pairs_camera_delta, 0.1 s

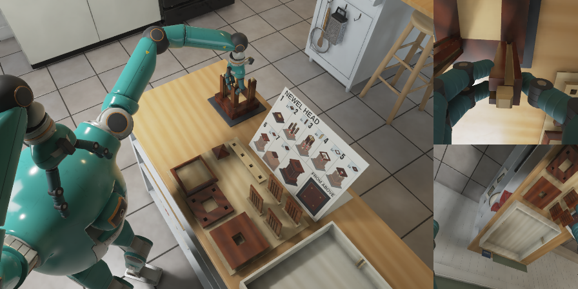R -276 75 729, 25 64 72, 34 -76 56, 126, tips 0 -75 146, 12 74 147, -12 74 147. L 76 -232 1455, -1 59 81, 52 69 -50, 20, tips 0 19 145, 12 -18 146, -12 -18 146. Base. Camera 1194, 0 -60 -80

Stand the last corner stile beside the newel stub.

R: position x=+0 y=+0 z=+0 | L: position x=+0 y=+4 z=+6 grip=-15 thumb thumb_x=+0 thumb_y=-24 thumb_z=-11 index index_x=+0 index_y=+19 index_z=-8 middle middle_x=+0 middle_y=+19 middle_z=-7 | base forward=+0 left=+0 turn_left=+0.0
